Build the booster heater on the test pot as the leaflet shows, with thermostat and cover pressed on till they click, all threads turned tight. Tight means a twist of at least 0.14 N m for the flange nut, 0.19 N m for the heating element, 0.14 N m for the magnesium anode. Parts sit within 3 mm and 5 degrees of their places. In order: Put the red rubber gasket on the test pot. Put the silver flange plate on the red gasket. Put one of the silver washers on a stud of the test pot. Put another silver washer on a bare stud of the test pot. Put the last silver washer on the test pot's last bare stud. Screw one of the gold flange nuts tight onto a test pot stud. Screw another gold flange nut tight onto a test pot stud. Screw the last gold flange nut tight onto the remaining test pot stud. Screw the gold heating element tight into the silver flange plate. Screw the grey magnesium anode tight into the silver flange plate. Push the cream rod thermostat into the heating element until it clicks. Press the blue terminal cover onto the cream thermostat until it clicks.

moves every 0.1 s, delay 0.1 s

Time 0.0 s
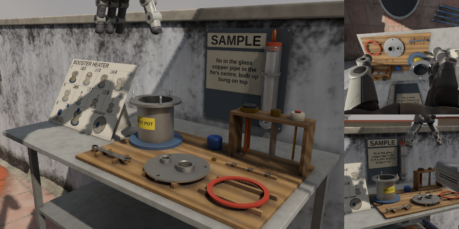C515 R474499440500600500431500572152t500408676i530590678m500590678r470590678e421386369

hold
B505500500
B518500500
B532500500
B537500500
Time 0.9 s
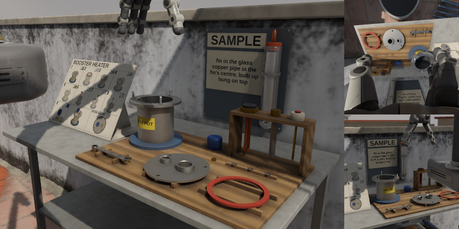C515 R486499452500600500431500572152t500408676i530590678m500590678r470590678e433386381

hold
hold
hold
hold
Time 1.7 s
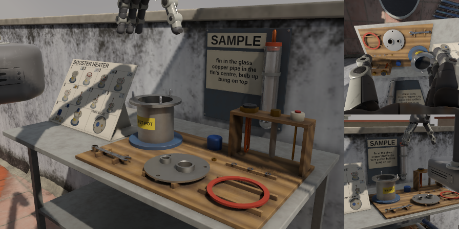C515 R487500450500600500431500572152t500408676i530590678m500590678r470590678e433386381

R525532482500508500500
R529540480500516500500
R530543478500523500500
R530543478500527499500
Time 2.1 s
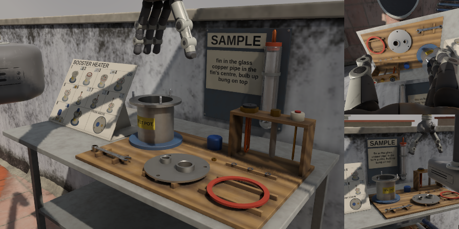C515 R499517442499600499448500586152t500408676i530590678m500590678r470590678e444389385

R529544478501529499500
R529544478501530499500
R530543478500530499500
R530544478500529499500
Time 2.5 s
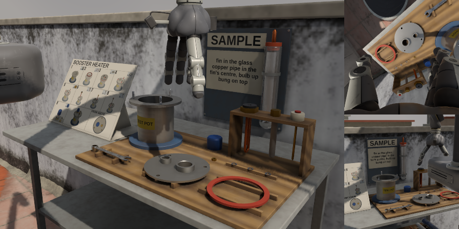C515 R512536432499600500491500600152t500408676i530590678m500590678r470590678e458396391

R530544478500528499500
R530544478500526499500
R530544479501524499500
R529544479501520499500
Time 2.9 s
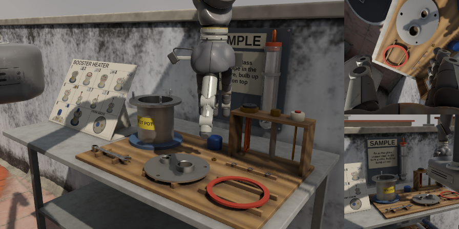C515 R525556422499600500531500595152t500408676i530590678m500590678r470590678e474407397

R528543479500512499500
R526541481
R520532486
R513521491
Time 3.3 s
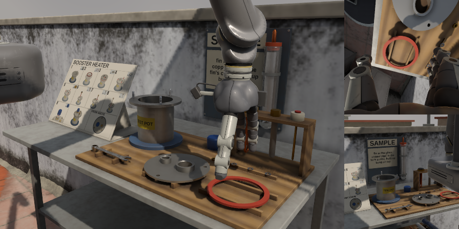C515 R536574414499600500541501591152t500408676i530590678m500590678r470590678e488420397

R506510496
hold
hold
hold
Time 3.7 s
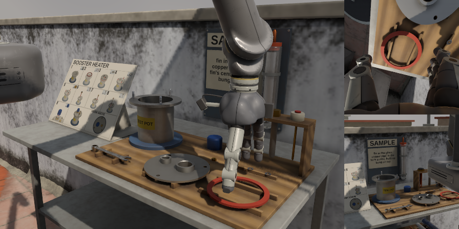C515 R537576413500600500541500591152t500408676i530590678m500590678r470590678e490422397

R500515499
R500529499
R500531500
R500523500
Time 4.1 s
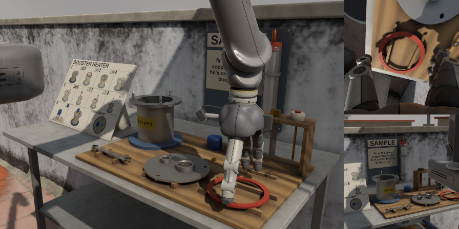C515 R538586413500600500541500591152t500408676i530590678m500590678r470590678e494429398

R499512500
hold
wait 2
Rt500508500i500492500m500492500r500492500
Rt500512500i500488500m500488500r500488500
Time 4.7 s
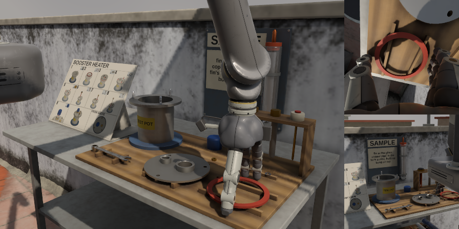C515 R537589413500600500541500591152t500408676i530590678m500590678r470590678e496431399

Rt500511500i500489500m500489500r500489500
Rt500508499i500490499m500490499r500490499
Rt500501500i500502500m500501500r500502500
Rt500499501i500503500m500501501r500503500
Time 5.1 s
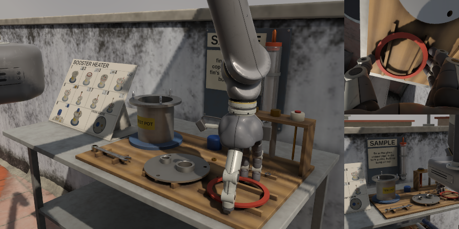C515 R538589413500600500541500591133t500420676i530574678m500577678r470574678e496431399

Rt500503502i500498501m500496501r500498501
Rt500508502i500493501m500493501r500493501
hold
hold
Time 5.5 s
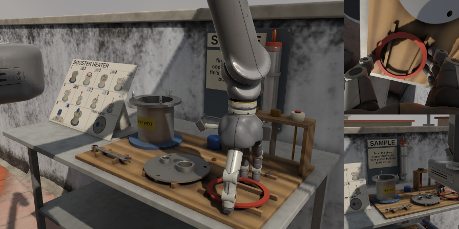C515 R537589413500600500541500591131t500422678i530574679m500576679r470574679e496431399

Rt500504500m500495500r500498500
Rt500503500i500498500
Rt500504500m500495501r500498500
Rt500504500i500497500r500497500
Rt500504500i500497500m500495501
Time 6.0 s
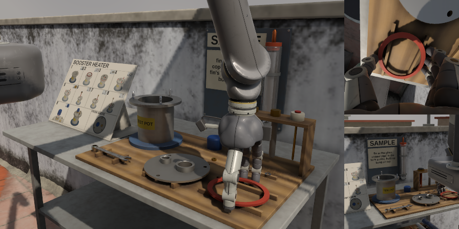C515 R538589413500600500541500591122t500427678i530571679m500572679r470571679e496431399

Rt500504500i500497500m500495500r500497500
Ri500497500
Rt500504500m500495500r500497500
Rt500504500i500497500
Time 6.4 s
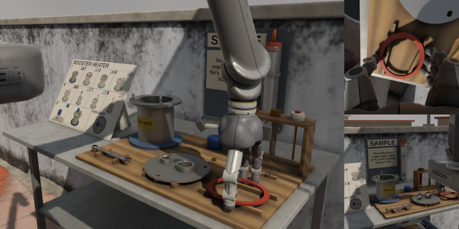C515 R538589413500600500541500591115t500430678i530567679m500568679r470567679e496431399

Rt500504500m500496500r500497500
Rt500503499i500498499
Rt500501499r500499499
R499492501t500499499
R497479504r500499499
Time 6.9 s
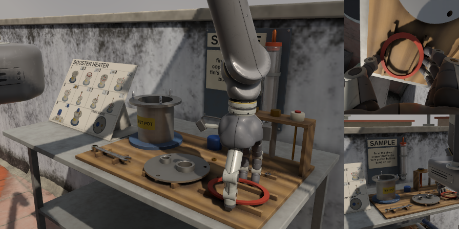C515 R537589413500600500541500591111t500432677i530564678m500566679r470564679e495430398

R492468514i500499500m500497500
R484463527t500501500
R479464538500499501500
R477467542500497501500
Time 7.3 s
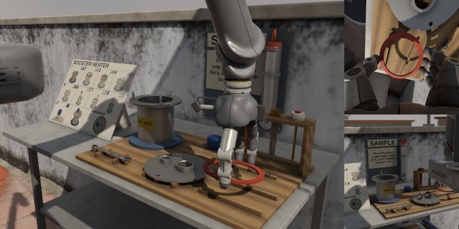C515 R533574422500600500541500591111t500430676i530564678m500565679r470563678e484419402

R476468543500494500500
R475470544500491500500
R475472545500489501500
R475474546500488501500
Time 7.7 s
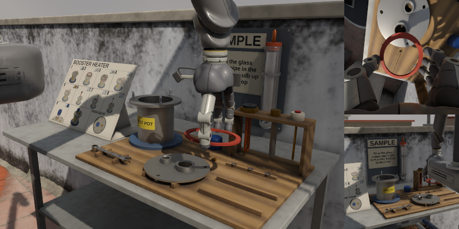C515 R522561441500600500531500595111t500431676i530564678m500565679r470563678e472411408

R474475546500486500500e476491514
R474475546500485500500
R474476547500485500500
R474478548500484500500
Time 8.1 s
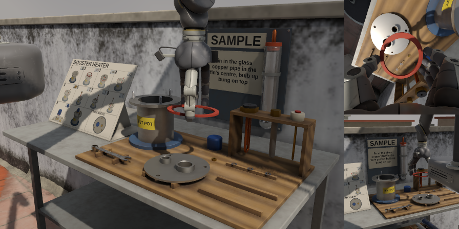C515 R510549462500600500509500600111t500431676i530564678m500565679r470563678e462408414

R474480548500483500500
R473482548500482501500
R472484549500481501500
R473487550500480500500
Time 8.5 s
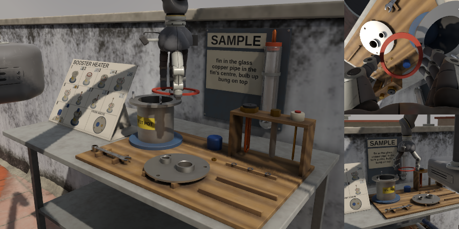C515 R498540483500600500482500598111t500431676i530564678m500565679r470563678e457409420

R473493550501479500500
R473502548501477500500
R479510537500479500500
R488516521500485500500
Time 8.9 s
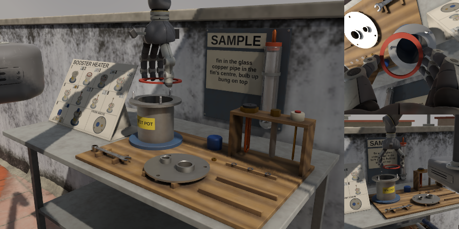C515 R486539505500600500451500587111t500431676i530564678m500565679r470563678e456417429

R496515508501492500500
R499507502
R500501500501499500500
hold
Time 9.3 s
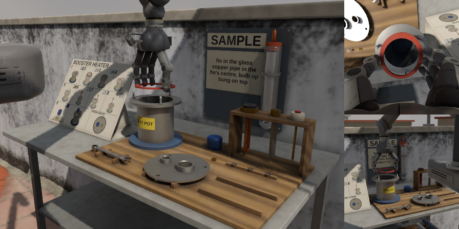C515 R484544509500600500441500581111t500431676i530564678m500565679r470563678e457419432

hold
R501507500
R501514500500498500500
R500516501
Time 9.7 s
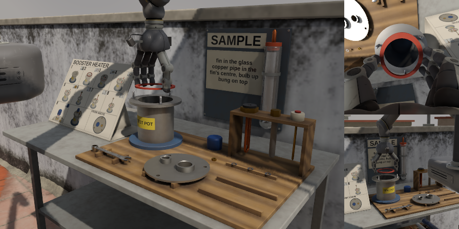C515 R484546509500600500441500581111t500431676i530564678m500565679r470563678e457421432

R500514500
R500512499m500499499
R500511499
R500507500
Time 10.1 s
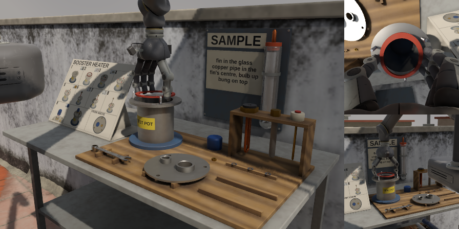C515 R484552509500600500440500580111t500431676i530564678m500565678r470563678e459424434

Rm500499500
hold
hold
R500500500500500500500
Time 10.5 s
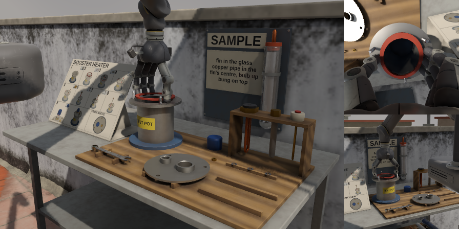C515 R484553509499600500440499580111t500431676i530563678m500565678r470563678e459424434

hold
hold
hold
Rt500501500
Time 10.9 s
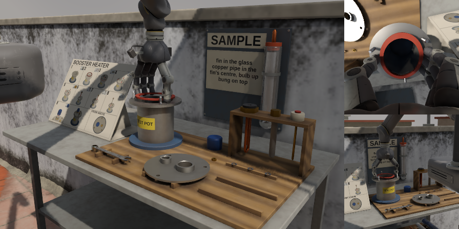C515 R484553509499600500440499580111t500431676i530563678m500565678r470563678e459424434

Rt500501500m500499500
Rt500499500i500501500m500501500r500501500
Rt500497500i500503500m500503500r500503500
Rt500495500i500505500m500504500r500505500
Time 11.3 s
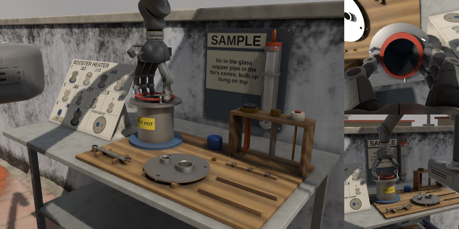C515 R484553509499600501440499580112t500430676i530563678m500566678r470564678e459424434

Rt500493500i500509500m500506500r500509500
Rt500484499i500517500m500513500r500515500
Rt500484500i500518500m500513501r500517500
Rt500488499m500512500r500513500
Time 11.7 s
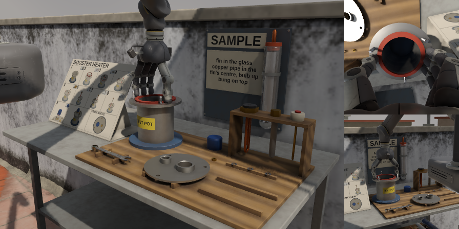C515 R484553509499600500440499580135t500419676i530578679m500577678r470577678e459424434

Rm500507500
hold
Rt500499500
Rt500501500
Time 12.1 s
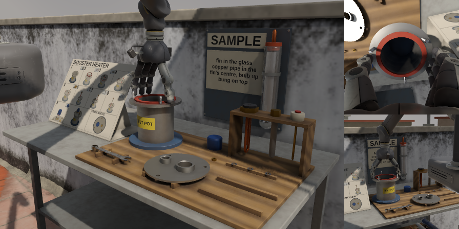C515 R484553509499600500440499580152t500411676i530586678m500587678r470587678e459424434

Rt500501500
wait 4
R500494500
R500481500
R501473497500506499500
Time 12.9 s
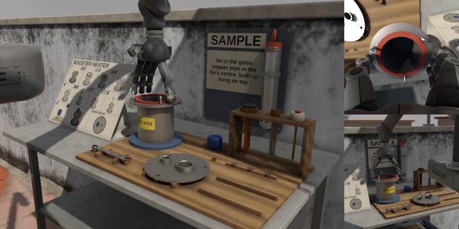C515 R484549509500600501439499580152t500412676i530586678m500587678r470587678e458422433

R503478489500522499500
R505488481499536500500
R507496473499543501500
R509501467500545500500
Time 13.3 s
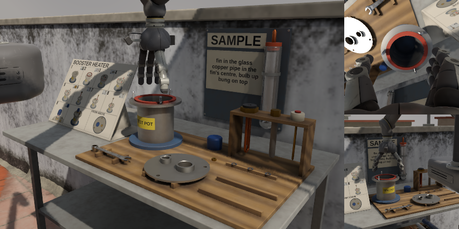C515 R487543501500600500483500599152t500412676i530586678m500587678r470587678e454415429

R510505462500545500500
R510507460500545500500
R512510459500546500500
R512512459499545500500
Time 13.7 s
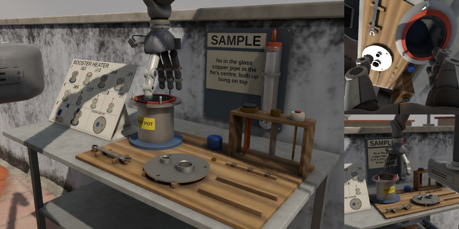C515 R491546484501600501552499586152t500412676i530586678m500587678r470587678e450409424

R511514459499545500500
R511516459500545500500
R511519459500545500500
R511521460500545499500
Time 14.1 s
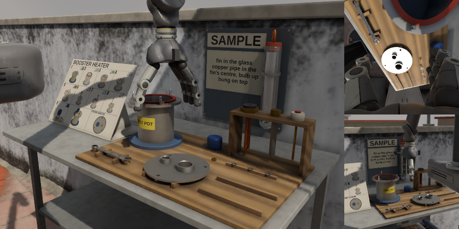C515 R496553465500600500595500532152t500412676i530586678m500587678r470587678e450408423

R511525461500545499500
R510528464500544500500
R509534467500544500500
R508535475500539499500
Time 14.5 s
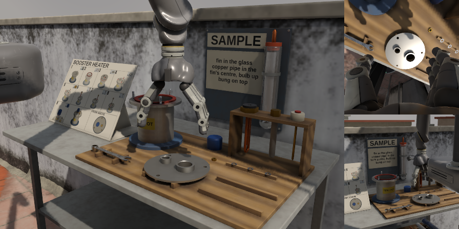C515 R501566449501600500593499463152t500412676i530586678m500587678r470587678e454413427

R504531485500529499500
R501522493500518499500
R500511498
R500503500500501500500
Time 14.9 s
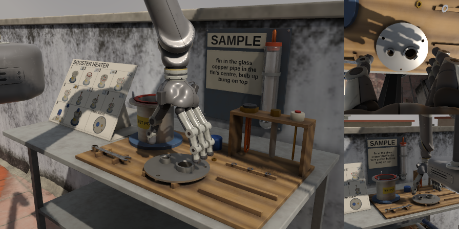C515 R502576445501600499578499437152t500412676i530586678m500587678r470587678e458419431

hold
hold
R501509500t500507500i500494500m500493500r500494500
R502519500500500499500t500507501i500498500m500498500r500498500
R502523500t500504501i500499500m500499500r500499500
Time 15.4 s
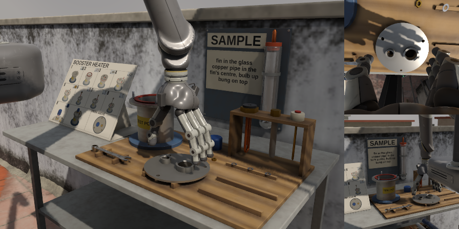C515 R502579445501600499578498437144t500415676i530583679m500583678r470583678e460423432

R501520500t500500499i500498500m500497500r500498500
R499511499t500502500i500496500r500496500
Rm500496500r500496500
R500500500t500504500i500496500m500496500r500496500
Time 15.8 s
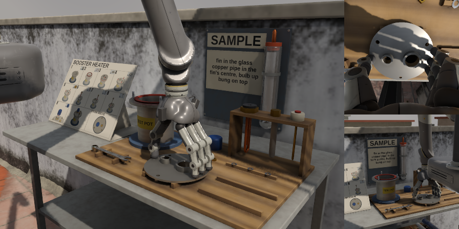C515 R502586445502600499578498437139t500417676i530580679m500579678r470580678e463426433

Ri500496500r500496500
hold
Rt500500501i500501500r500501500
Rt500504501i500499500m500498500r500499500
Rt500509502i500497501m500495501r500496501
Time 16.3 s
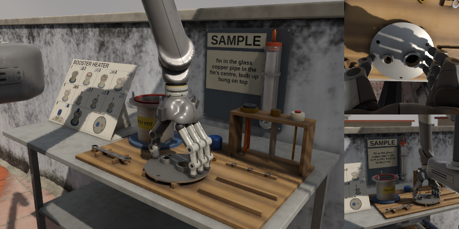C515 R503586445502600499578498437133t500419676i530577679m500576678r470577679e463426433

Rt500519502i500491501m500491501r500490501
Rt500530503i500485502m500485502r500485502
Rt500532502i500486502m500486502r500485502
Ri500490501m500488501
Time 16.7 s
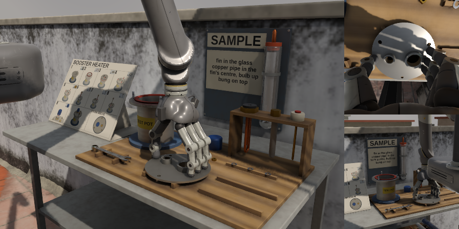C515 R502585446502600499578498437120t500427678i530567680m500570679r470567680e463426433

hold
hold
hold
hold
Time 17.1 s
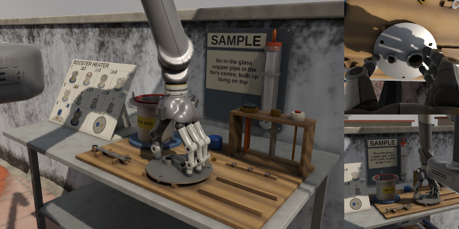C515 R502585445502600499578498437119t500430678i530563680m500573679r470565680e463426433

hold
hold
hold
R502500498500500501500
R504498497
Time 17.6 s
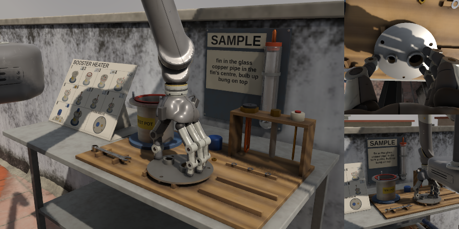C515 R503585445501600499578498437119t500432678i530563680m500574679r470564680e463426433

R506498495
R506498495
R505499496
R503500498
